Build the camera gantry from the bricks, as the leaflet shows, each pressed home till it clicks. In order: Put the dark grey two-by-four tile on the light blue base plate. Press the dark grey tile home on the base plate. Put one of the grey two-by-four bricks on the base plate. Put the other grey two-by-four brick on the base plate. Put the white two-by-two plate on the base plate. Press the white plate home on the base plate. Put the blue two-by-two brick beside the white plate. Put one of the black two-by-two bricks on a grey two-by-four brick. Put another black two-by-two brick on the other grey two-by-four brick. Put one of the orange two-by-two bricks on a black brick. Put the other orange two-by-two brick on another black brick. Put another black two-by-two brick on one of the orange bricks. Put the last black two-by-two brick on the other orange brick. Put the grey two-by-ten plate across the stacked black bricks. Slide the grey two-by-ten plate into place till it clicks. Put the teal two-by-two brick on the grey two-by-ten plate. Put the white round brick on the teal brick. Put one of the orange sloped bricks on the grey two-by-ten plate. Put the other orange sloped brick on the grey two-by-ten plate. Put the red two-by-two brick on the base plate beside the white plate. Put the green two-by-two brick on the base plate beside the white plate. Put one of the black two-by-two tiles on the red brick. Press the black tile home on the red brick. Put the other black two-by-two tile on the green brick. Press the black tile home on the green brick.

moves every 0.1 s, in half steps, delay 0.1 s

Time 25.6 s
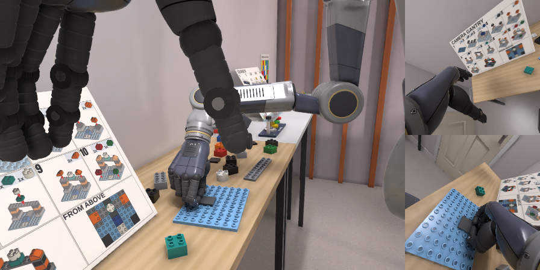C514 R491572383498600499468499405000t518537600i520555601m506543571r490540563l479539557e572523405 L488507292500600500598500481096t515512623i521394624m504394625r487393622l472396602e547522298

Ri499500505m500500497l501501498
Ri499501505m500500497r500500497l500500498
Rt500498505m500500497l500500498
Rt500497505i499502506m500500497r500501497l500500498
Rt500496505i499503506m500500497l500501498
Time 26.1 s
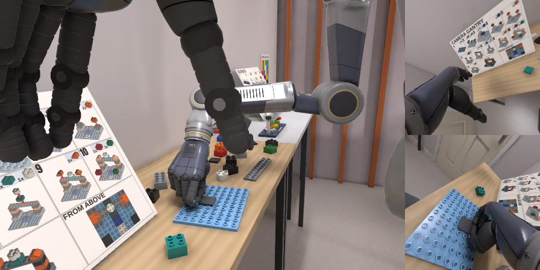C514 R491572383498600499468498405000t518539600i520554600m506544566r490540559l479540553e572523405 L488507292500600500598500481096t515512623i521394624m504394625r487393622l472396602e547522298

R510518513t500494506i498505507m500500499r500501500l500500499
R511482510t498488507i497511507m500500502r500500503l500500502
R509454509t499482506i497518506m500500508r500499504l501498506
R503438503t499485502i498517501m500500506r500499507l500499504
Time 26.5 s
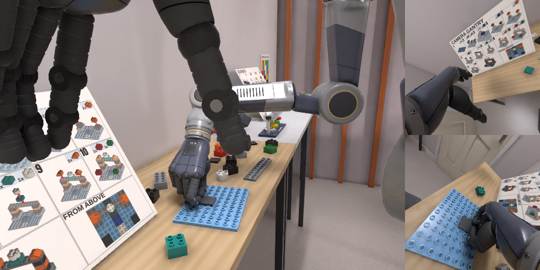C514 R492570384500600500468500405002t517534605i518559606m506543565r490541559l478541552e572523405 L487507292500600500598500481096t515512623i521394624m504394625r487393622l472396602e546522298

R504444500t500490501m500500506r500500505
R504456498t499495500m500500504l500500502e490498492
R502470499r500501501
Rr500500501l501499502
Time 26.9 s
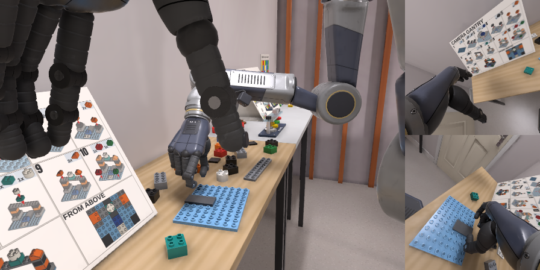C514 R492558384500600500468500405026t516518607i516576607m506543573r490540565l478539557e571523404 L487507292500600500598500481096t515512623i521394624m504394625r487393622l472396602e546522298

Rt501499499l500500502
Rl500500501
R503498501
Rt500500501i500501502
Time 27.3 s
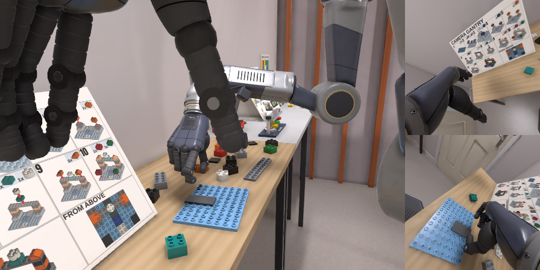C514 R492557384500600500468500405027t516517606i516576607m506543575r490540566l478539559e570523404 L487507292500600500598500481096t515512623i521394624m504394625r487393622l472396602e546522298

Rt501496508i500507510m499501511
Rt502487515i502518517m498514534
Rt498477515i504524513m499537546
Rt498476508i506519505m501557536
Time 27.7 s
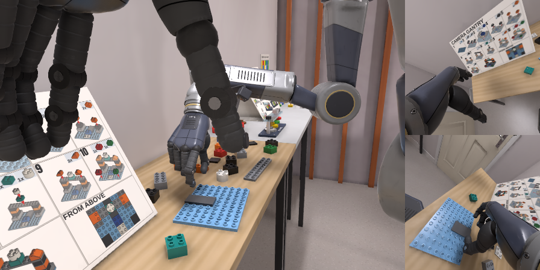C514 R492557384500600500468500405038t518512615i516586619m505545590r490540566l478539559e570523404 L487507292500600500598500481096t515512623i521394624m504394625r487393622l472396602e546522298

Rt498485502i506509501m502548516
Ri504504500m501527502
Rt499498499m500510499
hold
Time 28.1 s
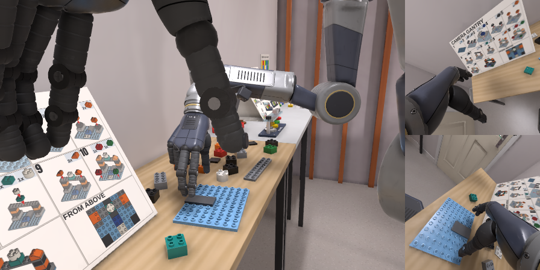C514 R492557384500600500468500405096t516489623i523606624m506603626r490540566l478539559e570523404 L487507292500600500598500481096t515512623i521394624m504394625r487393622l472396602e546522298

hold
Rt500499500
Rt500501501i500499500m500499500
R507498510500504500500t500516501i500491501m500490500
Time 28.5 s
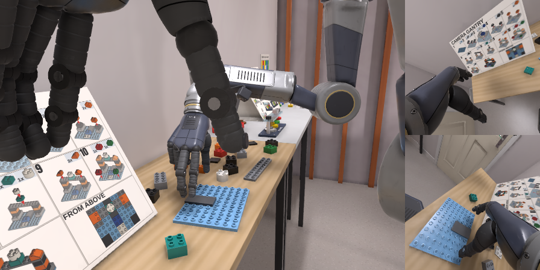C514 R492557384500600500468500405096t515488623i524606624m506606625r490540566l478539559e570523404 L487507292500600500598500481096t515512623i521394624m504394625r487393622l472396602e546522298

R513498529500512500500t500516501i500487501m500487500
R522498549500522500500t500513500i500486500m500488500
R532496565500530500500t500511500i500488500m500488500
R536494576500534500500t500507500i500489500m500488500
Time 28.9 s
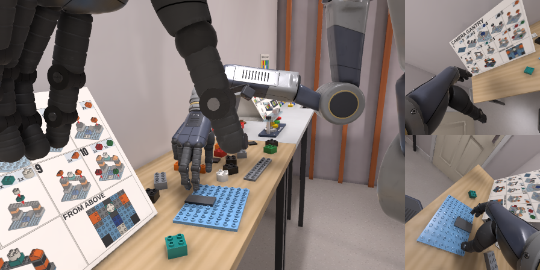C514 R494556390500600500460500409074t515504624i524593625m506593625r490540566l478539559e575523405 L487507292500600500598500481096t515512623i521394624m504394625r487393622l472396602e546522298

R538496579500534500500t500506500i500494500m500495500
R535496578500534500500t500501500i500499500
R535496578500536500500t500505500i500498500m500499500r500500499
R535496578500536500500t500499500i500499500m501500500r499500500
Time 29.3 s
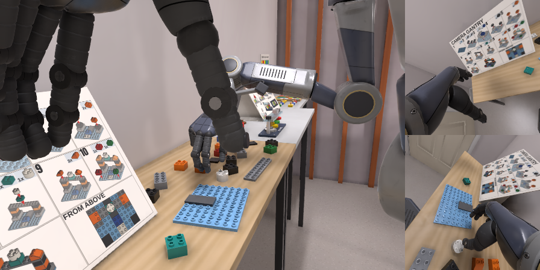C514 R502555407500600500437500422058t515511624i524583625m506585625r490540566l478539559e585523405 L487507292500600500598500481096t515512623i521394624m504394625r487393622l472396602e546522298

R536494580500536500500t500504500i500496500m500497500r500500499
R536494580502536499500t500499500i500499500m500498500r500500501
R538496579502536499500
R535496578500534500500i500501500
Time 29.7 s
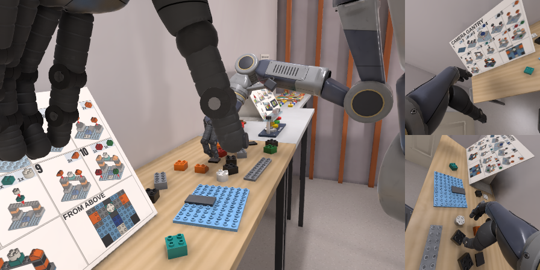C514 R510554427500600500416500446053t515513624i524581625m506582625r490540566l478539559e591522402 L487507292500600500598500481096t515512623i521394624m504394625r487393622l472396602e546522298

R535496578500534500500
R535496578500536500500
R538496579500536500500
R536502576502534499500
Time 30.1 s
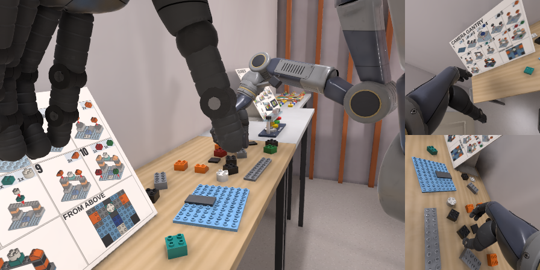C514 R517553443500600500406499467055t515512624i524581625m506582625r490540567l478539559e591522401 L487507292500600500598500481096t515512623i521394624m504394625r487393622l472396602e546522298

R531510569502532499500
R523516551500524500500
R515524528500512500500
R508520512502504499500
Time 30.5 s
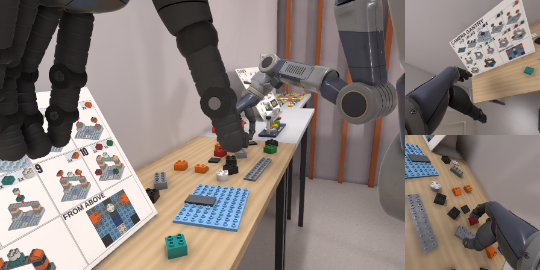C514 R524555457500600499401500490055t515512624i524581625m506582625r490540567l478539559e587522400 L487507292500600500598500481096t515512623i521394624m504394625r487393622l472396602e546522298

R503510503502502499500
R502504499
hold
hold
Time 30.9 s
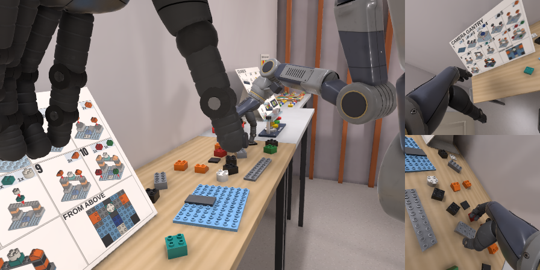C514 R524558459500600500400500492055t515512624i524581625m506582625r490540567l478539559e587522400 L487507292500600500598500481096t515512623i521394624m504394625r487393622l472396602e546522298

hold
hold
R502516499t500505500i500495500m500495500
R501534497
R501536497t500505500i500495500m500495500
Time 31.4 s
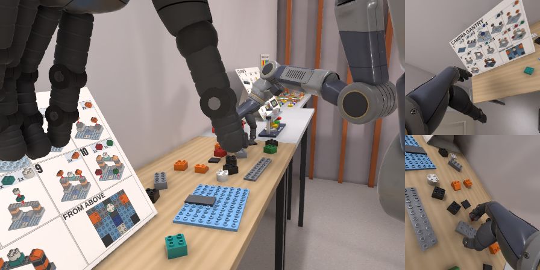C514 R524562459500600500400500492048t515515624i524578625m506578625r490540567l478539559e588522400 L487507292500600500598500481096t515512623i521394624m504394625r487393622l472396602e546522298

R502530499t500504500i500495500m500495500
R502518499t500504500i500495500m500495500
Rt500504500i500495500m500495500
R502500499t500504500i500496500m500495500
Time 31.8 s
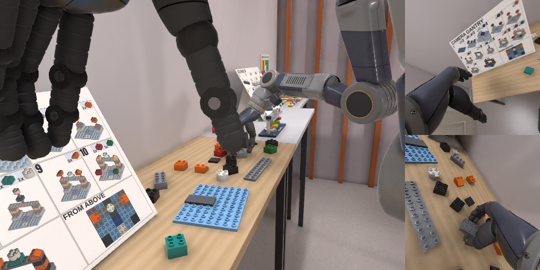C514 R524567459500600500400500492038t515519624i524573625m506573625r490540567l478539559e589522400 L487507292500600500598500481096t515512623i521394624m504394625r487393622l472396602e546522298

Rt500504500i500495500m500495500
Rt500504500i500496500m500495500
Rt500504500i500495500m500495500
Rt500499500i500495500m500498500
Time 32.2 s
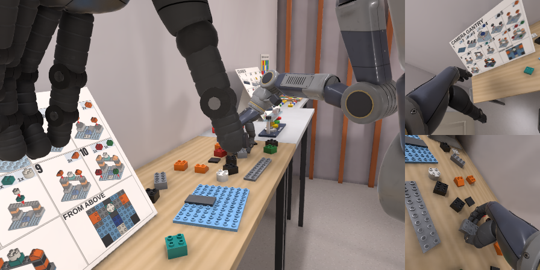C514 R524567459500600500400500492029t515523625i524568625m506568625r490540567l478539559e589522399 L487507292500600500598500481096t515512623i521394624m504394625r487393622l472396602e546522298

R503496501t501512497i499495499m500495498r500500498l501500499
R502478499t502526492i498490497m500490496r500500497l501500497
R499458494500498500500t504537486i498485494m499485493r500500497
R489448470500488500500t503534487r500500497l501500497
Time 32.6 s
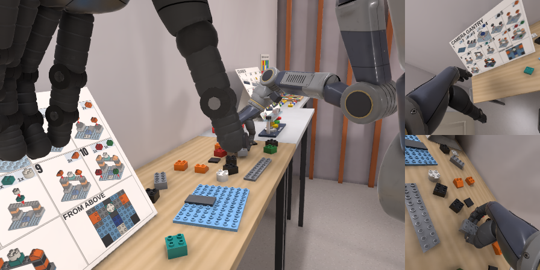C514 R524563459500600500400500492026t515525624i523566625m506566625r490540564l479539558e589522400 L487507292500600500598500481096t515512623i521394624m504394625r487393622l472396602e546522298

R478450442500478500500t503534487i498482494m499483493r500500497
R471468421500470500500r500500497l501500498
R468486409500466500500r500500497l500500498
R466494406498464501500
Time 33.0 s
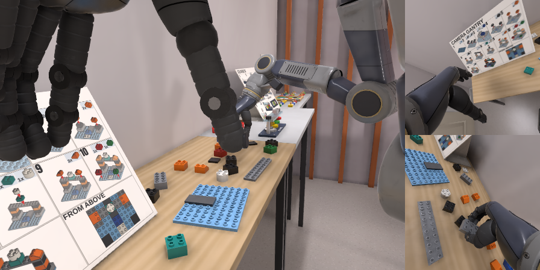C514 R519555445500600501403500474025t515525624i524566625m506566625r490540561l479539555e592522400 L487507292500600500598500481096t515512623i521394624m504394625r487393622l472396602e546522298

R466500406498464501500r500501497l500501498
R466502406498464501500
R467500407500464500500
R465500408500464500500r499501498l500501499
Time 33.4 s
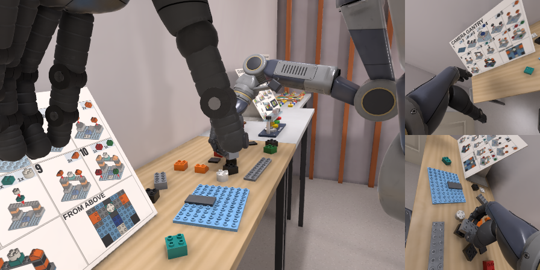C514 R511555424500600500414500448025t515525624i524566625m506566625r490540558l479540553e595521402 L487507292500600500598500481096t515512623i521394624m504394625r487393622l472396602e546522298

R464500406498466501500
R466500406498466501500
R467502407499464503500r500502499l500501499
R467500407499464503500
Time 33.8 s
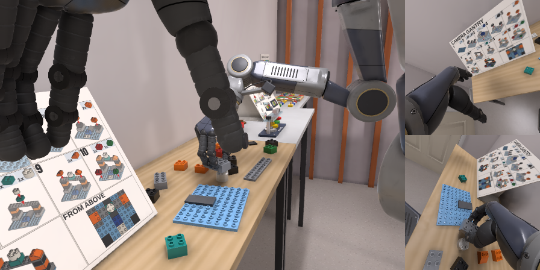C514 R503555403500600500431501427025t515525624i524566625m506566625r490541557l479541552e591522405 L487507292500600500598500481096t515512623i521394624m504394625r487393622l472396602e546522298

R467500407500464500500
R467502407500466500500
R467504407498466501500
R468510416498468501500
